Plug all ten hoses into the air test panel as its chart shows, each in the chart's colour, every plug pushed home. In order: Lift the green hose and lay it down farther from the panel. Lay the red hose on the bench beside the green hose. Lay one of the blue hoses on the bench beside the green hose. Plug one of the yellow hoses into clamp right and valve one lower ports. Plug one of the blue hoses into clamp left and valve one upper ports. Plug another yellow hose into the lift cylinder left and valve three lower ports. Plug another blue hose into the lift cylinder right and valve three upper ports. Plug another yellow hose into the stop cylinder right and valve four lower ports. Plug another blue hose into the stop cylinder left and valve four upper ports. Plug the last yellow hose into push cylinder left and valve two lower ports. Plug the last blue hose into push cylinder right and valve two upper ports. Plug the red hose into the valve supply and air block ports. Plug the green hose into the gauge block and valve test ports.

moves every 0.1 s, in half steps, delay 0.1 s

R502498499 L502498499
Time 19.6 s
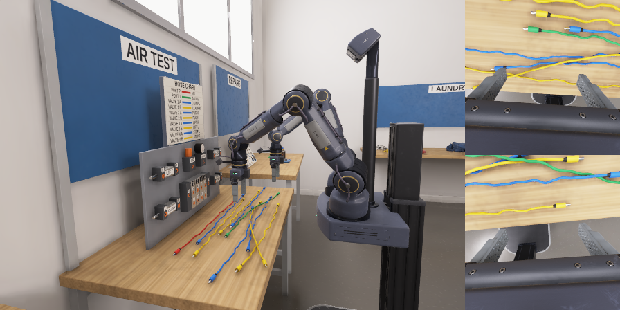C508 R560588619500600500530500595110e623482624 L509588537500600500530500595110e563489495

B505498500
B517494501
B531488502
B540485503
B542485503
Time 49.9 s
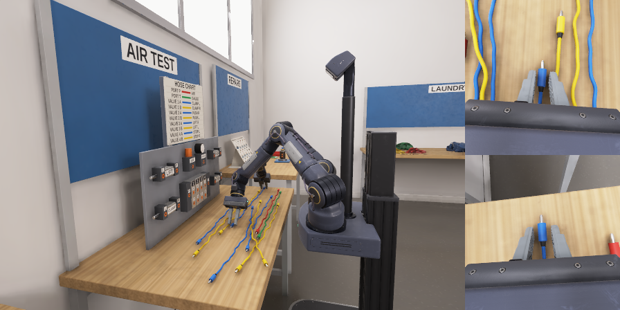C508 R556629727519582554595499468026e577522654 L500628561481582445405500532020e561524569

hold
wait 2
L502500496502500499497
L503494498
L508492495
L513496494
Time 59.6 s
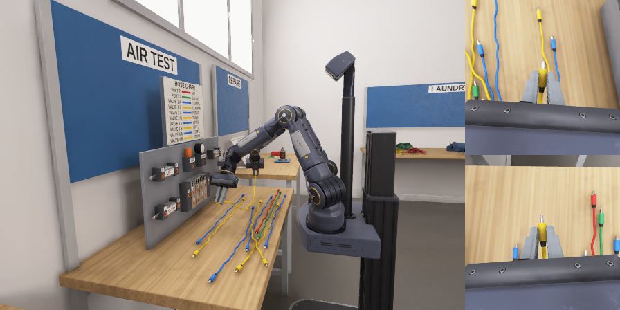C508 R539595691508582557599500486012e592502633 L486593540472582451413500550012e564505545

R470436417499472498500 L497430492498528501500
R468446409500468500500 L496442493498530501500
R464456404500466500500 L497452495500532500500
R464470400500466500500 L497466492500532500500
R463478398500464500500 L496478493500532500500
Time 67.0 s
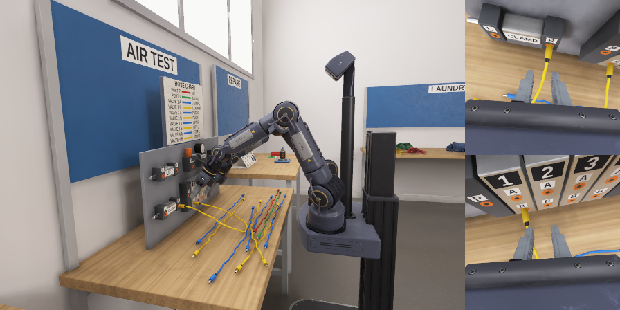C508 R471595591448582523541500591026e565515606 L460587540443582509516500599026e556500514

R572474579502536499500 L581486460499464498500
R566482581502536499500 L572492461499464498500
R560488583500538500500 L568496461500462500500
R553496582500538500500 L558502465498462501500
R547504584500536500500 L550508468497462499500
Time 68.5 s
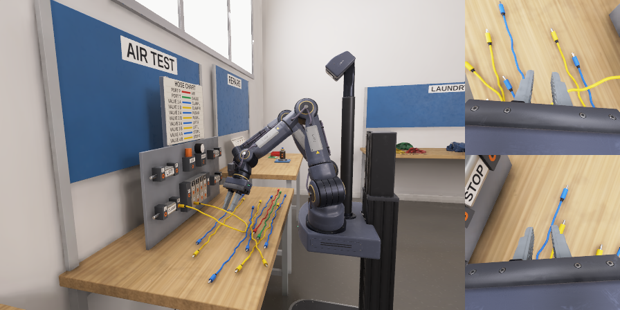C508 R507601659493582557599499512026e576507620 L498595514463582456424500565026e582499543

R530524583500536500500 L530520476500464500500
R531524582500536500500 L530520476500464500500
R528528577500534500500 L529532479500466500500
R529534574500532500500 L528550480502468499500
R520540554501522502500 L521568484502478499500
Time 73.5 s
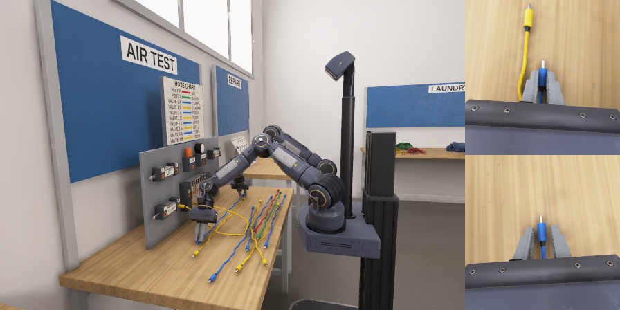C508 R518629687517582555596500470026e559526631 L466629519484582445404500529012e539535560

hold
hold
R505484497 L508484497
R515456493 L517458496
R539448487 L540448488
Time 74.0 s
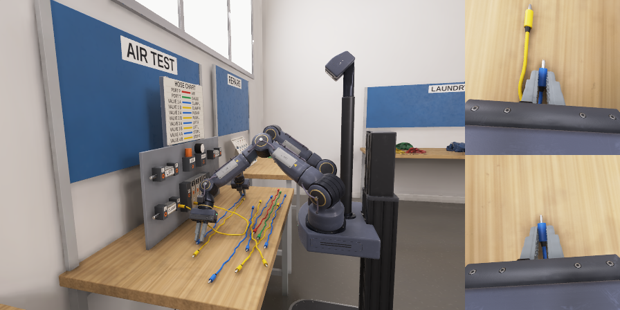C508 R518628687517582555596499470012e560525631 L466628519484582445404500529012e540534560

R574464479 L572462480
R596482472 L595480474
R602488470 L602488470
R602490470e554456491 L602490470
R599490470 L602490470
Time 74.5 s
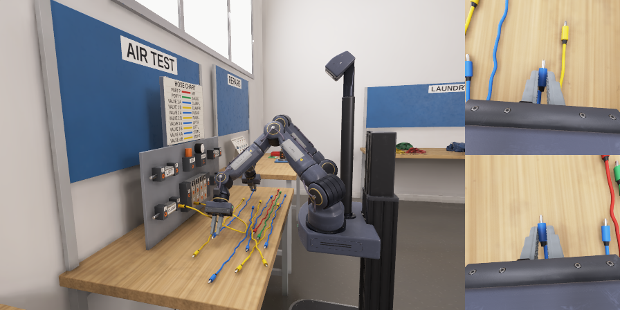C508 R540619680517582555596500471012e576509626 L488619513483582445404500529012e557519561

R592474465500498500500 L594476473500502500500
R571450459500494500500 L575454476500508500500
R540428458499488498500 L546434482499512498500
R506414461499486498500 L515422490499514498500
R481406460500484500500 L493416497499516498500e554454447
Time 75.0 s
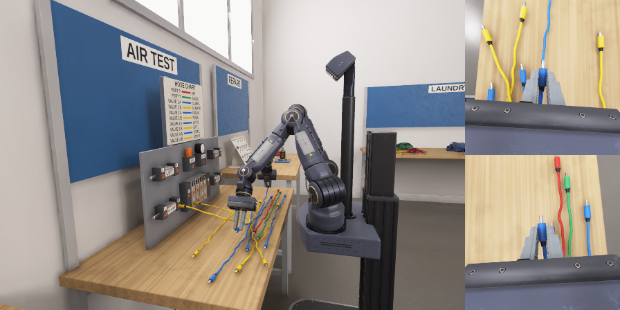C508 R557609671514582556597500476012e594498625 L507610507480582446406500534012e573508557

R473404458502482499500 L484416498500518500500
R468406454502480499500 L482418497500520500500
R464412447500476500500 L482420497498524501500
R459422440499472498500 L477428498498526501500
R454430432499470498500 L476438499500530500500
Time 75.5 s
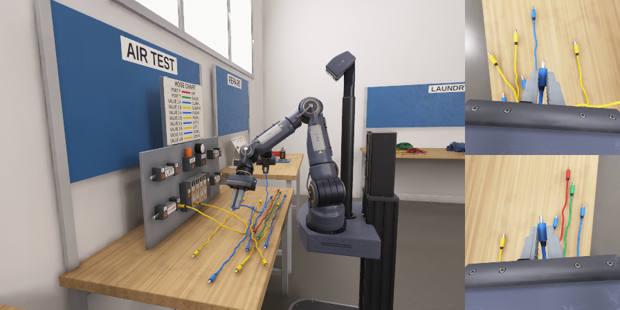C508 R550585659503582558600500495012e614494627 L503588506471582451414501551012e586497541

R449442424500466500500 L473450498500534500500
R448456419500464500500 L473462498500536500500
R451472420500464500500 L473472498500534500500
R448482419500464500500 L472482501500536500500
R450488418500464500500 L472488501500536500500
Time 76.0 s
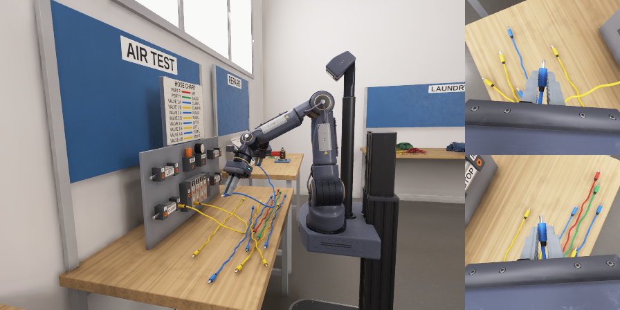C508 R536571639486582556597499526012e615494625 L496575506457582462434501575012e591492523

R450488418498462501500 L474490500500536500500
R449488416498462501500 L474488500501536502500
R451490420498464501500 L477488501501534502500
R451490420500464500500 L476490503500534500500
R453490419500464500500 L476490503500536500500
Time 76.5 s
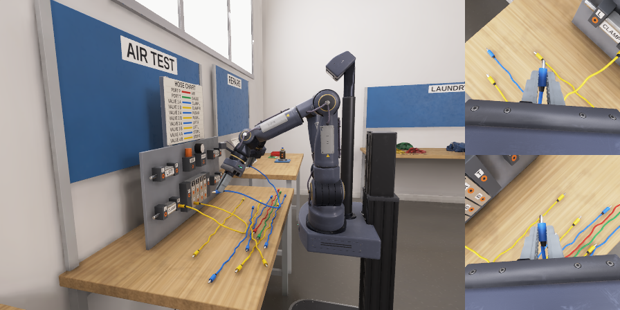C508 R522568616468582547582499558012e608494618 L488572507447582479464500593012e589492505

R450490415498462501500 L475490502500538500500
R451490417498464501500 L478490502500536500500
R452490422498464501500 L478490502500534500500
R450492418498462501500 L476490503500536500500
R446500423500464500500 L470500505500536500500
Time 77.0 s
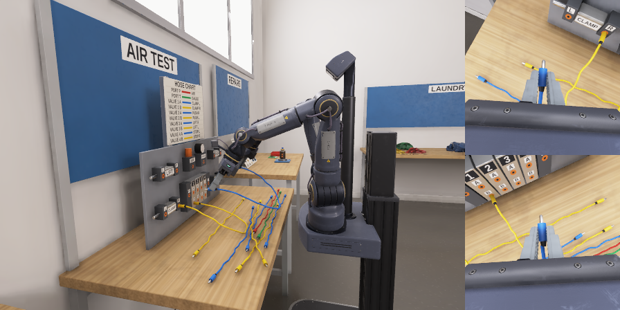C508 R506566592453582531554499584012e598495610 L480570508443582500500501600012e585495490

R435514428501466502500 L459514510500534500500
R427534445498472501500 L448532512500528500500
R425554465498478501500 L440552515501522502500
R428566487498486501500 L435566518501514502500
R432572505 L437574517
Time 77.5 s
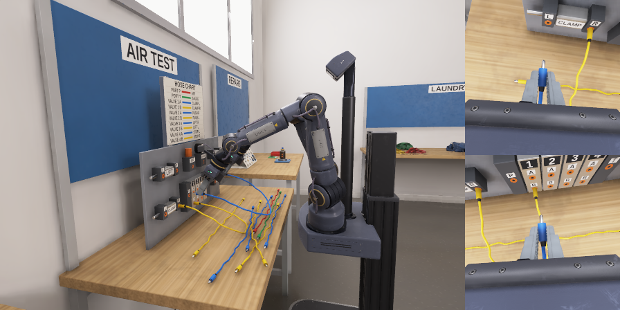C508 R488573577446582519532499595012e584501604 L468577510445582514525500597012e571495500

R435576518498498501500 L438576518500502500500
R438574521 L438572518
R440556522501500502500 L443556518
R444538520 L444538517e439538527
R462518515 L461518513
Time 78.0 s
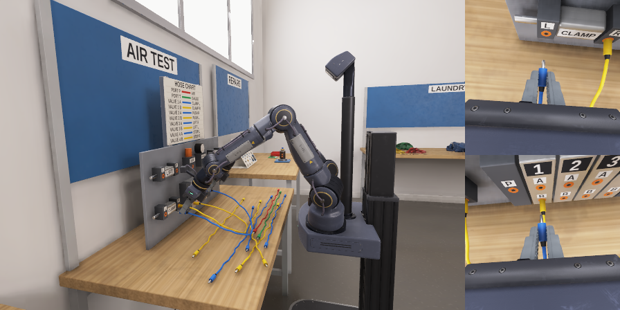C508 R470592580446582517529499596012e568513600 L450597515446582516528500596012e548505508

R485504507 L485504507
R499498503
hold
hold
hold
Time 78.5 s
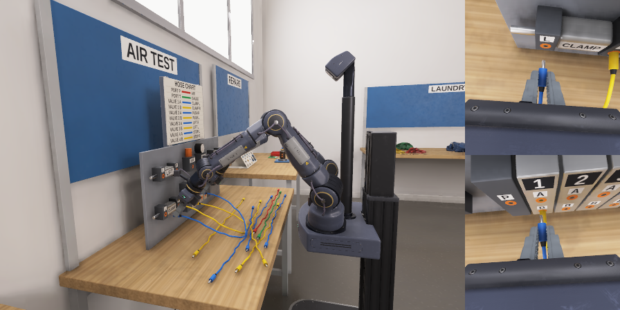C508 R465595582445582517529499596012e564516600 L445599517445582516528500596012e543508511

hold
R505498504
hold
hold
hold
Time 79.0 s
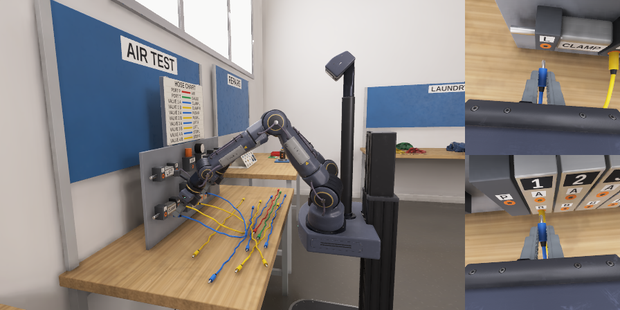C508 R465595582445582517529499596012e564516601 L445599517445582516528500596012e543508511

hold
R491500504498500501500 L492498505500502500500
R481500507 L482498509
R478500510 L479498509
R481498507 L482496509
R484498505500498500500 L484496505498500501500
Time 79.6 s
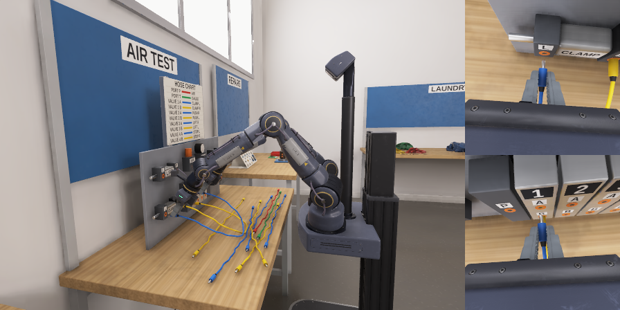C508 R461595583445582516529500596012e562518601 L441599518446582516529500596012e541510512

R484496505 L484498505
R484498508 L485498507
R483498506 L483498506
R478498507 L477498508
R477498508499500503500 L477498508
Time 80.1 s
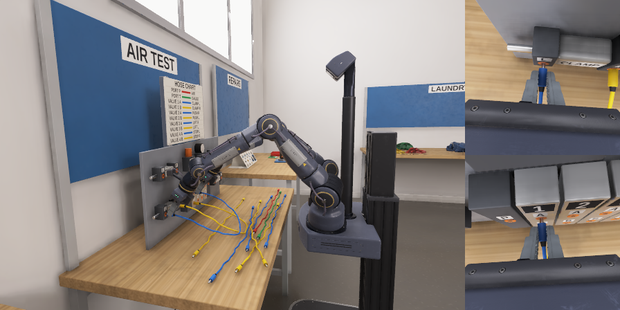C508 R457595585446582516528500596012e558522602 L437599519446583516529501596012e538513514

R477498508 L475498509
hold
R493498504 L492498503
R501498502 L499498503
R503498501 L503498501
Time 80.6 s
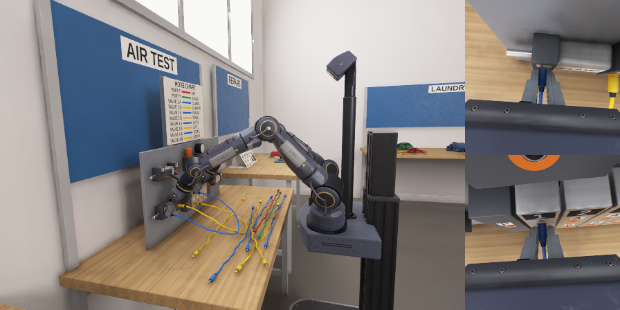C508 R455595585446583516528500596012e557524602 L436599520447583515529500596012e536514515

R506498501 L503498501
hold
hold
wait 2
R503498501500500500514 L503496501501500502514
hold
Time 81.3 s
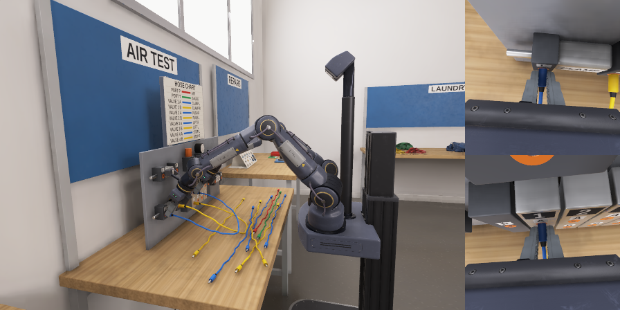C508 R455595585445582516528500596012e558522602 L436599520446583516529501596012e537513514

hold
hold
hold
hold
R513484499 L512486500
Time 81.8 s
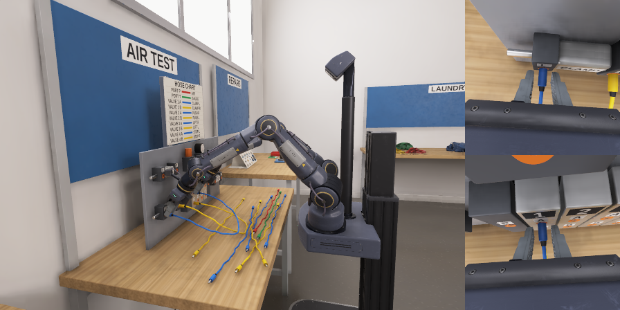C508 R456595585445582516528500596026e558522602 L436599520445582516529500596026e537513514

R531460497 L529460493
R553444501500508500500 L554444484500494500500
R575446516500518500500 L576446475500484500500
R588458534500526500500 L587458468500474500500
R592474548500532500500 L591470463500468500500e578458521
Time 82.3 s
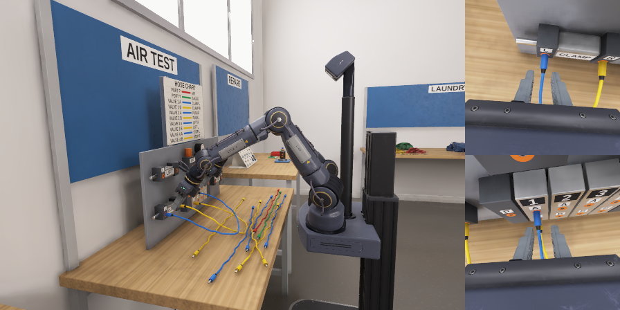C508 R468584586446582521537500593026e571509603 L449588515444582512521500598026e553502512

R587484554499536498500 L587482461499464498500e573466532
R581490560499538498500 L581486463499462498500e564476537
R574498564500538500500 L574492464498462501500
R565506565502538499500 L565498468498462501500
R557512566502538499500e514492510 L554504470500462500500
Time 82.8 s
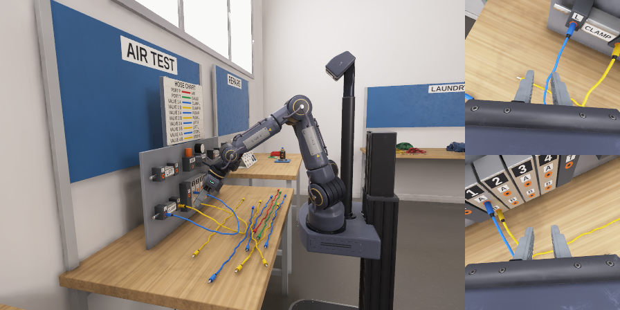C508 R489581600455582535563501578026e583502604 L469585506443582495491500600026e568496519

R546518568500538500500e506496510 L547508473500462500500
R538526571499538498500 L540512474497462499500
R534530571499538498500 L533516477497462499500
R528532570500538500500 L526520478500462500500
R528534573502538499500 L528524477500462500500
